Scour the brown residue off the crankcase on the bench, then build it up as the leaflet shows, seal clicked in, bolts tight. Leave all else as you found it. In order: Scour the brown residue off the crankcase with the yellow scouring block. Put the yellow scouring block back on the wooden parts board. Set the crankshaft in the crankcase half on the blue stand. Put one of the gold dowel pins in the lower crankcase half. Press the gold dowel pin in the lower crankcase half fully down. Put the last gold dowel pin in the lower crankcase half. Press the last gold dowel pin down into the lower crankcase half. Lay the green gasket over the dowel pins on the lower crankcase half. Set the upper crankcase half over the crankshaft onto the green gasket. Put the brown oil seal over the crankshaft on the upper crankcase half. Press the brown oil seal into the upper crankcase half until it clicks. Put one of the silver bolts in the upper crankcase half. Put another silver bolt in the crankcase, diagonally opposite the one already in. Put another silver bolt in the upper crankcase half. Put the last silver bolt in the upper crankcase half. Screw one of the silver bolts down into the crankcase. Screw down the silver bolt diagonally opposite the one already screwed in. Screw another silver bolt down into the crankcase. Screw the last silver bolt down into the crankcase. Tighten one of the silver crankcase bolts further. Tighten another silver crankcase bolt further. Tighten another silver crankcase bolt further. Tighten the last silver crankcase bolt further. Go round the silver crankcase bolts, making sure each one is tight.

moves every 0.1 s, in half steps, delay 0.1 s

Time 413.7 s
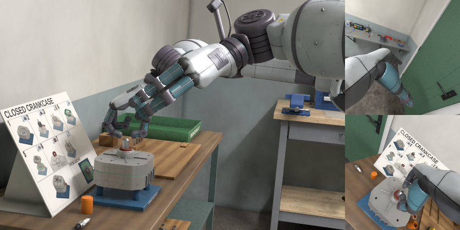C510 R469585641500600500400500495013t524533632i526579634m509554590e550534745 L490536503422561513514496599119t521514652i530370654m506370654e627503455

R500462500t500498501i499506501m500500502
R500480500
hold
hold
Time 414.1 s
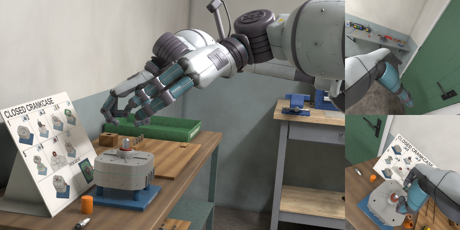C510 R469578641500600500400500495023t524528634i525588635m509554593e550529745 L490536503422561513514496599119t521514652i530370654m506370654e627504455

hold
hold
hold
R500502500
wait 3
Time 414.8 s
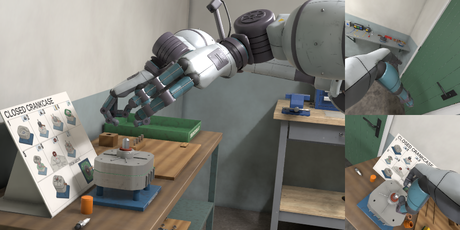C510 R469578641500600500400500495023t524528634i525588635m509554593e550529745 L490536503422561513514496599119t521514652i530370654m506370654e627504455

Rt501499501i500501502
Rt501494508i498509510
Rt501480518i497523518
Rt500469518i497530516
Rt498467510i499530506
hold
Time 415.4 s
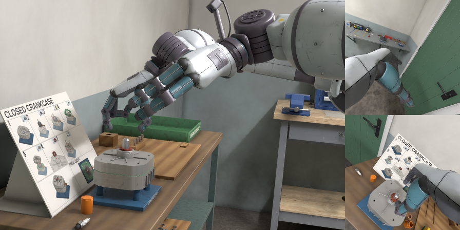C510 R469578641500600500400500495054t525509651i521612653m509554593e550529745 L490536503422561513514496599119t521514652i530370654m506370654e627504455

Rt497490499
Rt498496499
Rt499498499
hold
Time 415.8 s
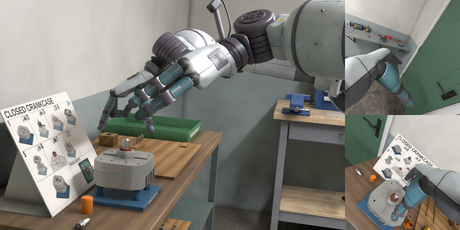C510 R469578641500600500400500495084t522487652i522629653m509554593e550529745 L490536503422561513514496599119t521514652i530370654m506370654e627504455

R499500507t500504501i500491502
R499500528500498500500t500508502i500488502
R500500553500496500500t500511501i500486501
R499502581500496500500t500512500i500489500e544504554
R500502598500496500500t500509500i500490500e557500565
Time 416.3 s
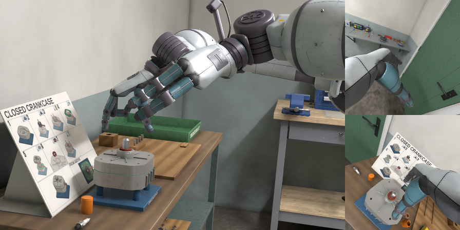C510 R469578646500600500400500494072t522493653i522617655m509554593e553530748 L489536503422561514514496599119t521514652i530370654m506370654e627504455

R499502610500494500500i500490500e567500570
R498498616500494500500t500502498i500489500
R498502620499494498500t500505500i500489500
R498502620499494498500t500508500i500489500
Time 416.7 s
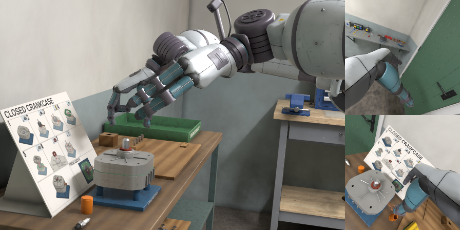C510 R469578667500600500401500490056t522503653i522604655m509554593e565530762 L490536503422560514514496599119t521514652i530370654m506370654e627503455

R498502620500494500500t499510500i500489500e569508553
R498500620500492500500t500511500i501489500e568500549
R498498620500492500500t500511500i501489500e565500544
R500500619500494500500t500511500i501493500e563506538
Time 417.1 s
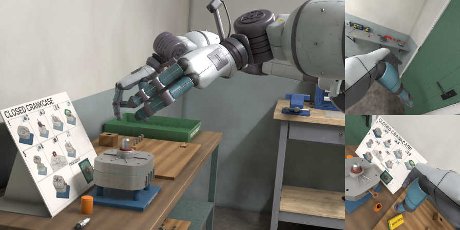C510 R469578691500600500401500485039t521513653i522590655m509554593e580532773 L490536503422561514514496599119t521514652i530370654m506370654e627503455

R497502618500494500500t500511500i501495500e561508535
R497502618500494500500t500511500i500496500e552506528
R497508618500492500500t500511500e551508526
R499514617500492500500t500500499i500499500e541512521
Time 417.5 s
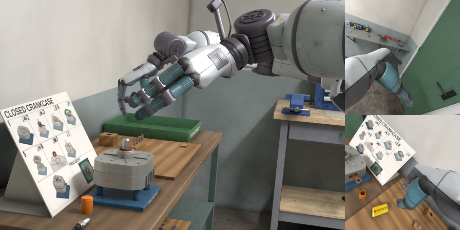C510 R468578716500600500402500480022t521526653i523582655m509554593e592533780 L490536503422561514514496599119t521514652i530370654m506370654e627503455

R499526617500494500500t500503499i501495499m500500498e540514519
R499536613500496500500t500502500i500499500m500501500
R499550608502496499500
R498558604502494499500t500504500m500500501
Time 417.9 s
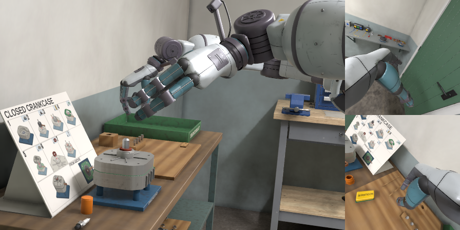C510 R468583739500600499403500475015t522531653i524578654m509554592e600536784 L490536503422561514514496599119t521514652i530370654m506370654e627504455

R499566597500494500500t500502500i500499500e517524506
R498566588501496502500t499500500i500501500e512518505
R499560576501498502500t500501500
R498550563501498502500t500502500
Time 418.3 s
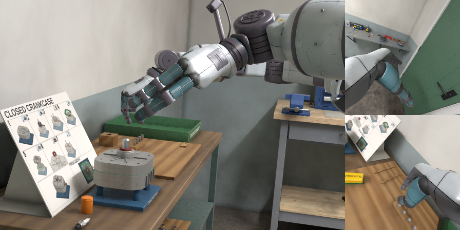C510 R468596759501600500404501472012t522534653i523579655m509554593e604541785 L490536503422561513514496599119t521514652i530370654m506370654e627504455

R498538547500498500500
R499526530500498500500
R499512514
hold
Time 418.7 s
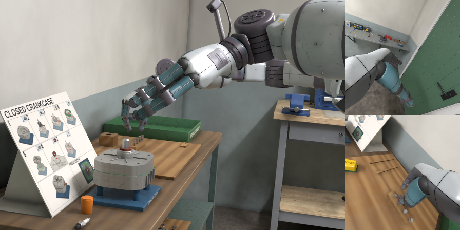C510 R468604770500600499405500470011t522536653i523580655m509554593e604545785 L490536503422561513514497599119t521514652i530370654m506370654e627504455

hold
hold
hold
R502514495
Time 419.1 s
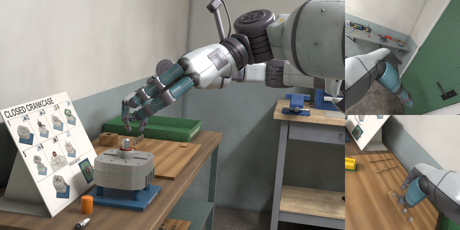C510 R468604770500600500405500470011t522536653i523580655m509554593e604545785 L490536503422561513514496599119t521514652i530370654m506370654e627504455

R500528488t500501500i500499500
R502534487502500499500t500503499i500497499m500500499
R500528491t500501500i500499500m499500500
R500524496t500503499i500497499
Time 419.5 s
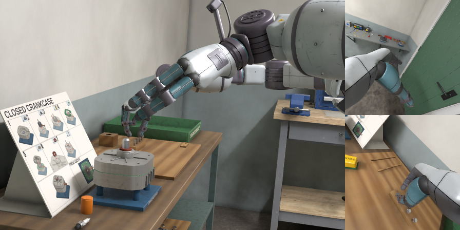C510 R468609768501600500405501470009t522537653i523579654m509554592e604546785 L490536503422561513514496599119t521514652i530370654m506370654e627504455

R499524498t500506499i501494499m500500497
R500524500t501510497i502490497m501500496
R500522500i501492498
Rt499494502i499506502m500500503
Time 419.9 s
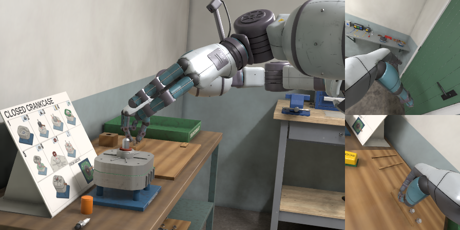C510 R468614768501600500405501470000t522544651i525572653m509554589e604548785 L490536503422561513514496599119t521514652i530370654m506370654e627504455

Rt499491503i498509503m500500503
R500502500t499493502i499506502m500500503
Rt500505499i501495499m500500499
Rt501509498i502490498m500500496
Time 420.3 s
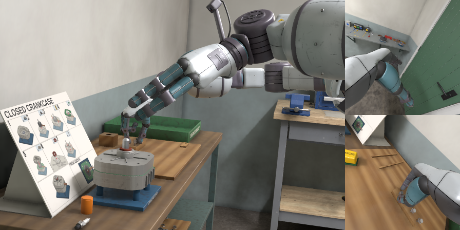C510 R468615768501600501405501470009t521537653i523579655m509554592e604549785 L490536503422561513514496599119t521514652i530370654m506370654e627504455

Rt500504500i500497500m500500501
Rt500499501
Rt500501500i500499500m500500502
Rt500507498i501492498m500500497
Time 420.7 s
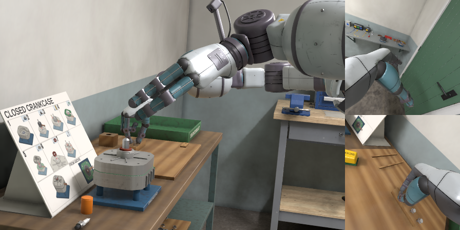C510 R468615768501600501405501470002t522541653i524574655m509554592e604549785 L490536503422561513514496599119t521514652i530370654m506370654e627504455

Rt501512497i502488497
Ri502490497m500500496
Rm500500496
Rt501510497i501491497m500500496
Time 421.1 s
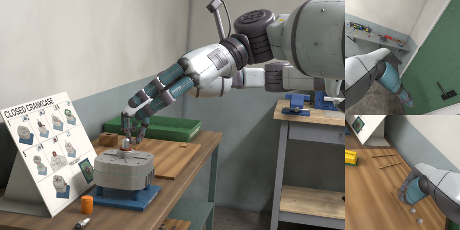C510 R468615768500600501405501470000t521545652i525571654m509554588e604549785 L490536503422561513514496599119t521514652i530370654m506370654e627504455

Ri501491497m500500496
Rm500500496
hold
R500498500m500500496
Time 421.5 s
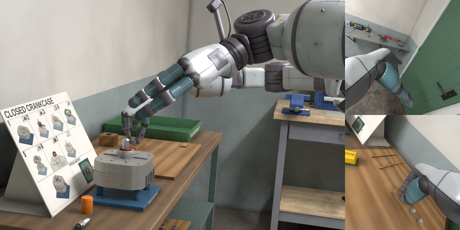C510 R468615768500600500405501470000t521545652i524571654m509554583e604549785 L490536503422561513514496599119t521514652i530370654m506370654e627504455

R500488500
R500480500e505488502
R500472500t502509497m500501498e501482502
R500466500
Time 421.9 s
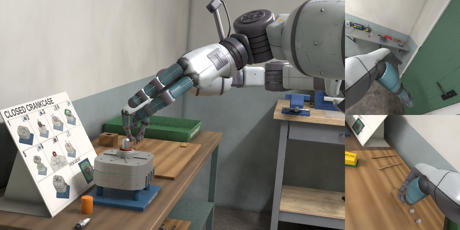C510 R468612768500600501405500470000t521545652i524571654m509554580e604548785 L489536503422561513514497599119t521514652i530370654m506370654e627504455

R500460500
R501458502
R500462500
R500476500
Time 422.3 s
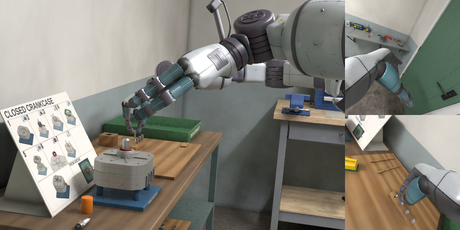C510 R468604768500600501405500470000t521545652i524571654m509555579e604545785 L490536503422561513514496599119t521514652i530370654m506370654e627504455

R500490500
hold
hold
R502484483
R503466464
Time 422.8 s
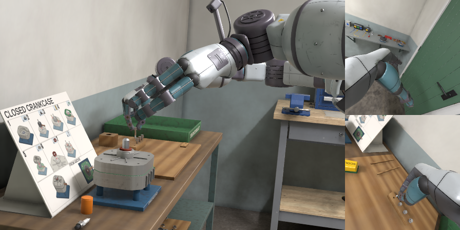C510 R468602768500600500405501470000t521545652i524571654m509555579e604544785 L490536503422561513514496599119t521514652i530370654m506370654e627504455

R505446442
R506438433e496472500
R506428421e495470498
R506422416e489468497
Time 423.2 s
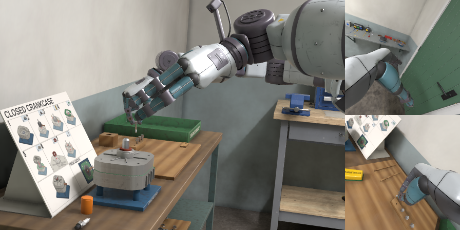C510 R469593758500600500405500470000t521545652i524571654m509555579e604541786 L490536503422561513514497599119t521514652i530370654m506370654e627504455

R507424409e485470494
R508434407e483474494
R506436400e479476491
R510452394e470480487
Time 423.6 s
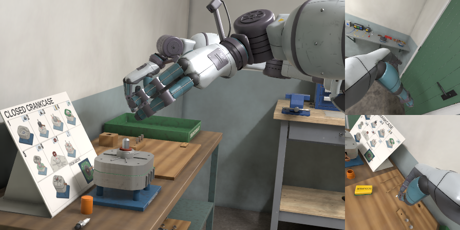C510 R470578740500600501405500470000t521545652i524571654m509555579e602534785 L490535503422561513514497599119t521514652i530370654m506370654e627503455

R508460388t503509497e466482484
R510474387e462484482
R509486385e459488479
R508492383e455490477
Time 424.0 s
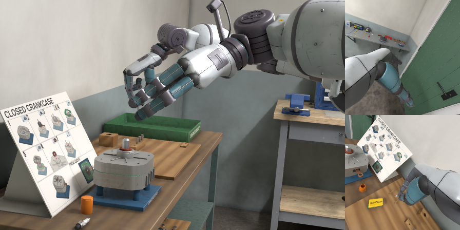C510 R472570718500600501405501470000t522545652i524571654m509555579e595531782 L490536503422561513514497599119t521514652i530370654m506370654e626504455

R510500382e450490473
R510500382e446494468
R510498382e444490465
R510504382e438492459
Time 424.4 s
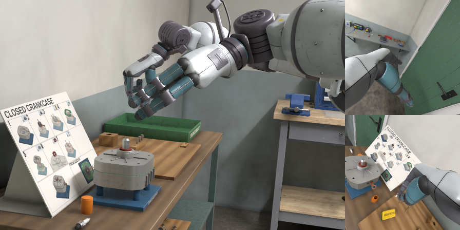C510 R474569694500600501405500470000t523545652i524571654m509555579e585528776 L490536503422561513514497599119t521514652i530370654m506370654e626503455

R510500382e440492458
R510504382e436490451
R508502383e437488448
R510506382e433494441
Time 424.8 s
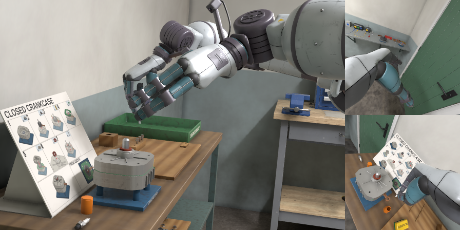C510 R476569670500600501405501470000t523545652i524571654m509555579e572527767 L490536503422561513514497599119t521514652i530370654m506370654e626504455

R510506382e433498437
R510508382e436492435
R508508388
R508512395
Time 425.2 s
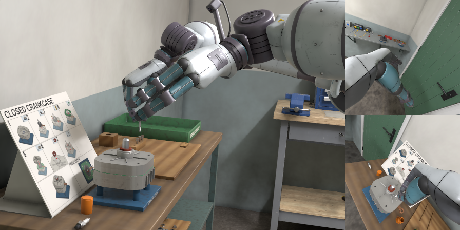C510 R478571646501600501405501470000t523545652i524571654m509555579e559525755 L490536503422561513514497599119t521514652i530370654m506370654e626504455

R508520411
R506522433e465506453
R504534459e479510470
R503546480e490522490
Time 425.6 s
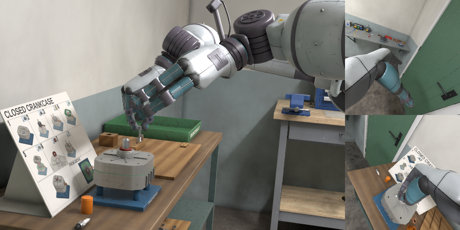C510 R479574628501600501405501470000t523545652i524571654m509555579e549526742 L490536503422561513514496599119t521514652i530370654m506370654e626503455

R502548495t500509498e496524497
R500542500
R498518501
hold
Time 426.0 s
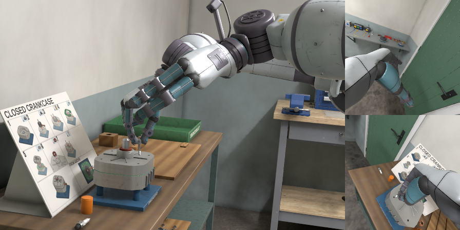C510 R479582625500600501405500470000t522545653i524571654m509555579e547529740 L490535503422561513514497599119t521514652i530370654m506370654e627503455

hold
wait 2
R500500500
hold
R499504498
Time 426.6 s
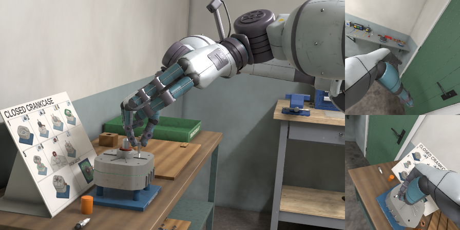C510 R479584625500600500405500470000t522545653i524571654m509555579e547530741 L490536503422561513514496599119t521514652i530370654m506370654e627503455

R499510498
R499514498
R499512498
R497512499
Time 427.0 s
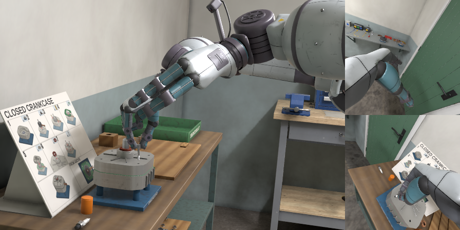C510 R479586625500600500405501470000t522545653i524571654m509555579e547531740 L490536503422561513514496599119t521514652i530370654m506370654e627503455

R497512499
R499512498
R500510500
R500510500
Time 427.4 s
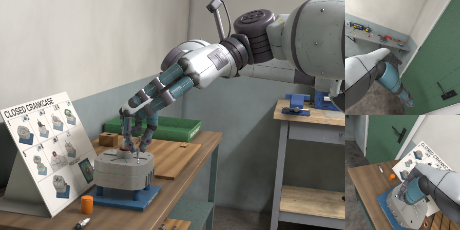C510 R479588625500600500405501470000t522545653i524571654m509555579e547533740 L490536503422561513514496599119t521514652i530370654m506370654e627503455

R500512500
R502512499
R503514501
R503512501
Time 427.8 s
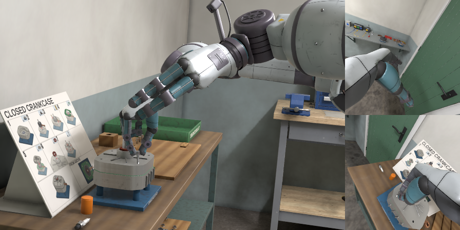C510 R479590624500600500405501470000t522545653i524571654m509555579e547534740 L490536503422561513514496599119t521514652i530370654m506370654e627503455

R503514501
R503512501
R503512501
R500512500t502510497
